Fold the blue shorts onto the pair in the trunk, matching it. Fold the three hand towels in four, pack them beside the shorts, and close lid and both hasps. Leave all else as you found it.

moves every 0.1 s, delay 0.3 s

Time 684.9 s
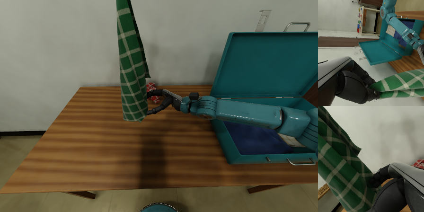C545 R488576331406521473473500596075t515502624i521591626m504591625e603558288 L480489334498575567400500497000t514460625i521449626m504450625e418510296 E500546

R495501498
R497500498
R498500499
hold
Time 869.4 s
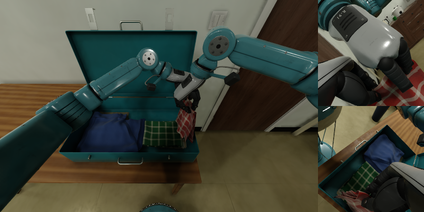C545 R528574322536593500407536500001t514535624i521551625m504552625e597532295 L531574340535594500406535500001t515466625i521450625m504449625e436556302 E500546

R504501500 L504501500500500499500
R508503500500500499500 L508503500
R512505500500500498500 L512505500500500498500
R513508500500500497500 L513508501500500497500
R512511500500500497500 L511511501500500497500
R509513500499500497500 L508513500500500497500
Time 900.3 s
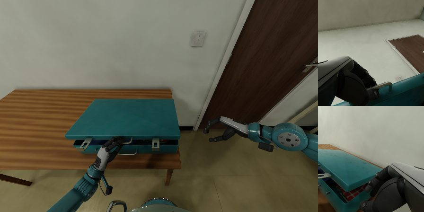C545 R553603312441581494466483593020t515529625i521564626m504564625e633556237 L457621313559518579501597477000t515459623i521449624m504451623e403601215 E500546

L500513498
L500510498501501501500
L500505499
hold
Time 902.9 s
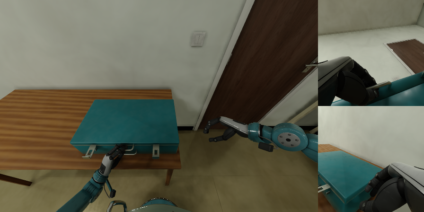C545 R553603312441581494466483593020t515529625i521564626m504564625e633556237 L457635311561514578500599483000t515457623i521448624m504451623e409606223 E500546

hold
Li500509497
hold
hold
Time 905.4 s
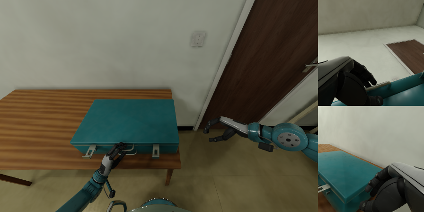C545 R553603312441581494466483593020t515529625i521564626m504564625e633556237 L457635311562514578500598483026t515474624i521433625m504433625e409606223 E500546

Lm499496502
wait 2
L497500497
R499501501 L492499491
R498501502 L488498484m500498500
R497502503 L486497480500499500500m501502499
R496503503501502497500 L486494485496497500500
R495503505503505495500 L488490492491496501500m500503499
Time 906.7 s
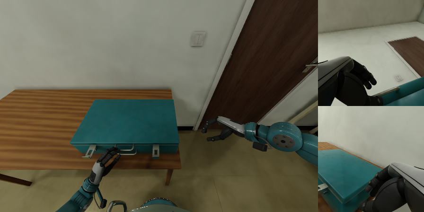C545 R551604314444583497468482593020t515529625i521564626m504564625e632560237 L450633303559519579500597476027t515474624i521433625m504432626e402600213 E500546

R492506508507508492500 L496481501485493503500
R492506507507508492500 L498483502486493503500
R492506507505508492500 L500486504486493504500
R492505507504507493500 L503488506486493506500
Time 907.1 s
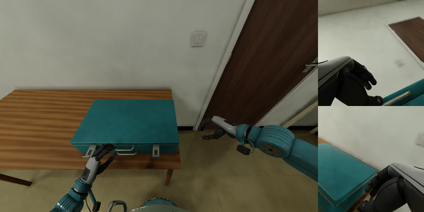C545 R548607317453588510477477595020t515529625i521564626m504564625e627572237 L446626304549539578499590456026t515474624i521433625m504433625e398593201 E500546

R492505507504507493500 L505490509486493507500
R492505507504507493500 L506491512486494507500
R492505507503507493500 L508491517486494507500
R492505507503506493500 L510492520486494508500
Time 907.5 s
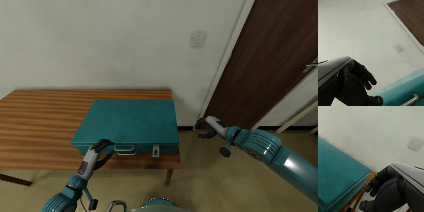C545 R545609320465591521485472595020t515529625i521564626m504564625e618586237 L446620305538557572499579438026t515474624i521433625m504433625e403590192 E500546

R492505507503506493500 L512492523486494508500
R492505506503506493500 L513493524486494507500e543526537
R492505506503506494500 L514495525486495507500e530522544
R492505506503506494500 L514496525487495506500e521518547
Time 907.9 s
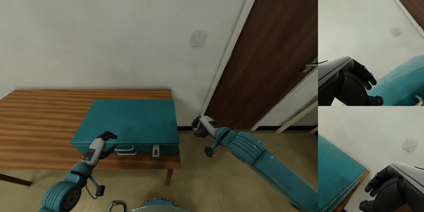C545 R542611324476593529491468594020t515529625i521564626m504564625e608595239 L449617311525574562498564423026t515474624i521433625m504433625e423600193 E500546

R494505505503505495500 L514497522489495505500e514513545
R495503504502504496500 L512498519491496505500e508509539
R496502503502503497500 L509499515493497504500e504505532
R497502502501502498500 L507499511495498502500e502503524
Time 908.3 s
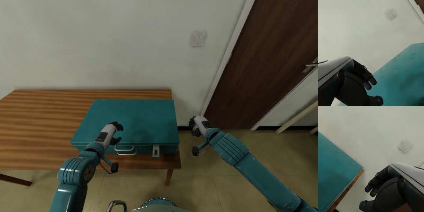C545 R539614326488593534497465594020t515529625i521564626m504564625e599601241 L454615321513587547499548412026t515474624i521433625m504433625e438610210 E500546

R498501501500501499500 L504499506
L502500502499500501500
L500500500
hold
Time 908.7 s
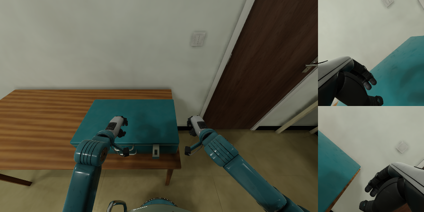C545 R538615328494593537499463593020t515529625i521564626m504564625e594604242 L458615328506592538501538408026t515474624i521433625m504433625e440612224 E500546

hold
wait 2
R501501500
hold
hold
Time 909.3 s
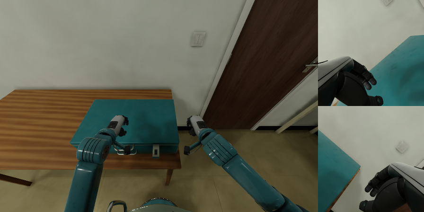C545 R538615328494593537499463593020t515529625i521564626m504564625e593604242 L458615328505593538501538407026t515474624i521433625m504433625e440612225 E500546

hold
B498503500
B493511500
B485523501
B477535501
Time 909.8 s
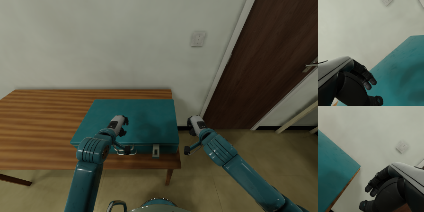C545 R538615328494593537499463593020t515529625i521564626m504564625e594604242 L458615328505593538501538407026t515474624i521433625m504433625e440612225 E500546

B471544501
B468549501
B467550502
B469548502
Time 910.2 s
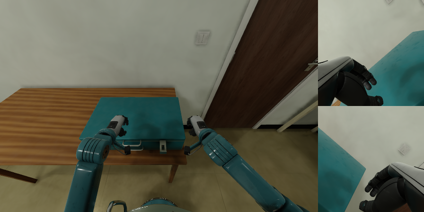C545 R538615328494593537499463593020t515529625i521564626m504564625e596604244 L458615328505593537501537407026t515474624i521433625m504433625e442612226 E500546

B473542501
B478533501
B485522501
B493510500
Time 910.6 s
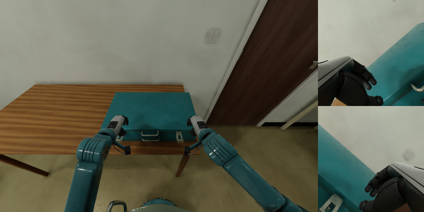C545 R538615328494593537499463593020t515529625i521564626m504564625e596604244 L458615328505592538501538407026t515474624i521433625m504433625e443612227 E500546

R502501501500500500500
hold
hold
hold
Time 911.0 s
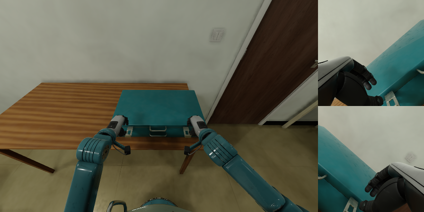C545 R538615328495593537499463593020t515529625i521564626m504564625e594604243 L458615328505592538501538407026t515474624i521433625m504433625e441612225 E500546

hold
hold
hold
Lt509496500i500491501m500497501
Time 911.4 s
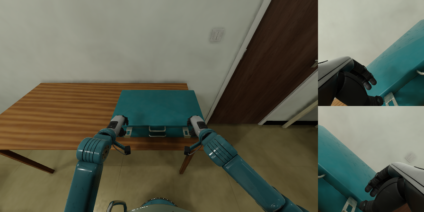C545 R538615328495593537499463593020t515529625i521564626m504564625e594604242 L458615328505593538501538407026t515474624i521433625m504433625e440612225 E500546

Lt534481495i501474500m500482504
Lt549461481i504441486m500450500
Lt543445464i505435473m500431487
Lt512439455i504451473m501439479
Lt492454464i502478482
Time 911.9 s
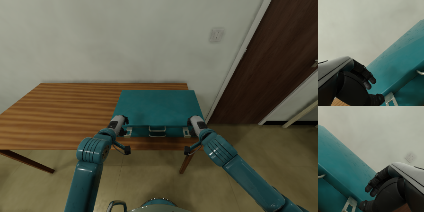C545 R538615328495593537499463593020t515529625i521564626m504564625e594604242 L458615328505593538501538407029t526470625i521424626m504428627e440612225 E500546

Lt490477481i501495495m501486489
Lt492494497i498507507m500496496
Lt498510507i492533524m499526513
Lt492524513i491566528m499579510
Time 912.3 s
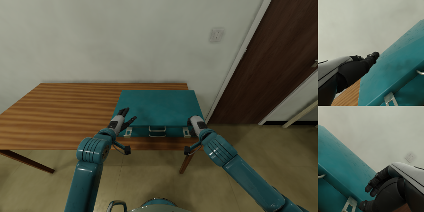C545 R538615328495593537499463593020t515529625i521564626m504564625e594604242 L458615328505593538501538407032t566405580i526359600m504356612e440612225 E500546

Lt481538511i493581518m501599474
Lt469546500i498563504m503574452
Lt472536496i500535496m502531456
Lt482521494i501512497m501505481
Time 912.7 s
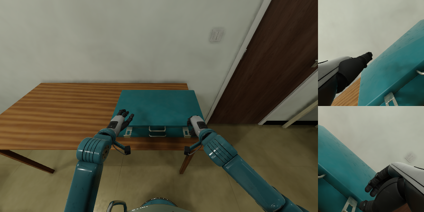C545 R538615328495593537499463593020t515529625i521564626m504564625e594604242 L458615328505593538501538407007t556406583i520387621m503382623e440612225 E500546

Lt491511498i500502499m500501495
Lt496502496i500502500
Rt509505500i501509501m500503501 Lt497503497i500503499
Rt535520493i502534499m499520505 Li500503499
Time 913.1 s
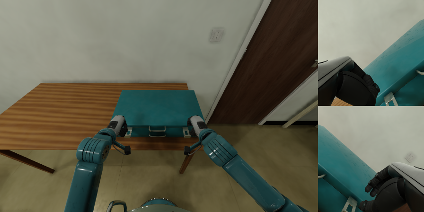C545 R538615328495593537499463593020t515529625i521564626m504564625e594604242 L458615328505593538501538407000t526452585i517449625m506456576e440612225 E500546

Rt549538479i504556490m499551502 Li500502499
Rt542553463i504564475m500577483
Rt510558455i503546475m501568472
Rt494542466i502523483m501541474 Li500498501
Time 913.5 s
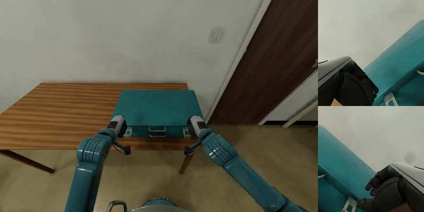C545 R538615328495593537499463593023t526533625i522574627m504569627e594604242 L458615328505593538501538407000t521456580i517453624m506456575e440612225 E500546

Rt491522482i501509492m500510492
Rt496506496i498497503m500496504
Rt497491506i492470521m499462521
Rt491476512i491437528m500415508
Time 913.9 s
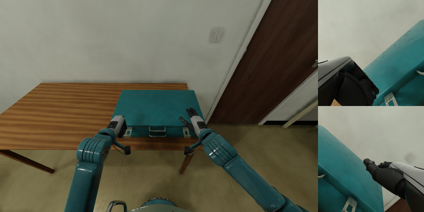C545 R538615328495593537499463593033t564595581i526638603m504649607e594604242 L458615328505593538501538407000t521456580i518455624m506456575e440612225 E500546

Rt479462510i493417518m502404473
Rt465455499i498435505m503431453
Rt466458497
Rt469458496i501486497m501495484
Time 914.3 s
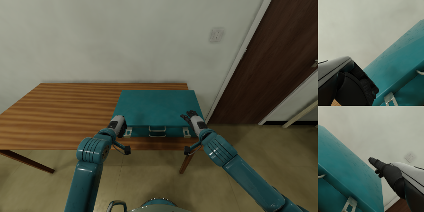C545 R538615328495593537499463593006t559592583i519614620m504612625e594604242 L458615328505593538501538407000t521456580i518453624m506456575e440612225 E500546

Rt473459492i500492498m500498493
Rt473458490i499493498m500500495
Rt475460491
Rt475460491i498493498
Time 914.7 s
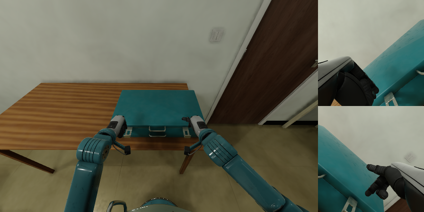C545 R538615328495593537499463593000t552587591i516558627m506544579e594604242 L458615328505593538501538407000t521456580i518453624m506456575e440612225 E500546

Rt475458490
Rt476459491i497493498
Rt477459490
Rt478459490
Rt477457489i496493498
Rt478457489
Rt480459490
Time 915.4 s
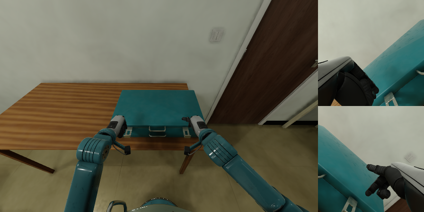C545 R538615328495593537499463593000t552587590i515559627m506544574e594604242 L458615328505593538501538407000t521456580i518453624m506456575e440612225 E500546

Rt480459490
Rt478457488
Rt480459490
Rt480459490i496492498
Rt478457489
Rt479459490 Le487500503
Rt480458489i496493498 Le469499508
Rt478457489 Le458497512
Rt478457489 Le456494515
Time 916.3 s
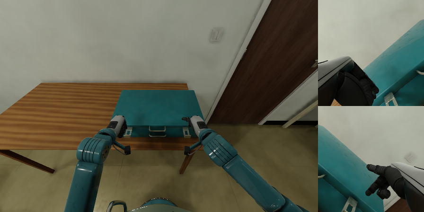C545 R538615328495593537499463593000t552587590i515559627m506544574e594604242 L458615328505593538501538407000t521456580i518453624m506456575e440612225 E500546

Rt478457489 Le457491517
Rt480459490 Le459489518
Rt480458489i496492498 L500500500e461486520
Rt478457489 Le463484521
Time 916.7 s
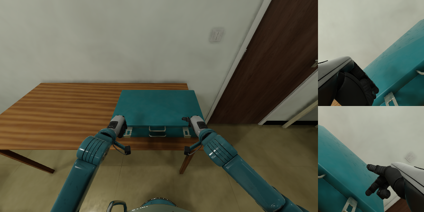C545 R538615328495593537499463593000t552587590i515560627m506544574e594604242 L458615328505593538501538407000t521456580i518453624m506456575e425611229 E500546

Rt480458490 Le465482522
Rt479459490i496492498 Le470482521
R499502500499500500500t478457489i496493498 L499502501
R499504500497500500500t479458490 L499505502e493494505
